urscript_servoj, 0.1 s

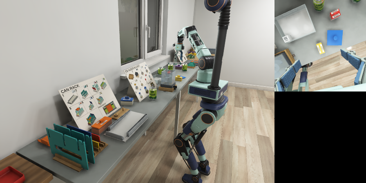R joints 33 47 -22 58 16 78 -54, 488 -435 235, 1 0 -100, 4 -100 0, 138. Torso joints 361. Base. Camera -403 1393 620, 59 -72 -35, -78 -63 -2
servoj([0.5796, 0.8231, -0.3758, 1.0039, 0.2852, 1.3570, -0.9477])
rq_move(0)
set_torso([0.361])
set_base([0.000, 0.000, 0.0000])

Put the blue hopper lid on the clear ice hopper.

set_base([0.005, -0.027, 0.0002])
